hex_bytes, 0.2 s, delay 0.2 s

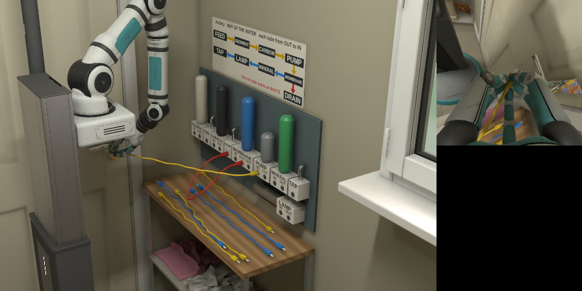R -402 905 2166, -70 69 17, 43 23 87, 15, tips 0 -15 146, 16 -5 147, 9 12 147, -10 13 147, -15 -6 147. Base. Camera 1956, 0 38 93, 100 1 0

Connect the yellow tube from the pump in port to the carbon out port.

800800800800800800FFF80082780D8008008007E17CC8018008008007E97FB804800800800
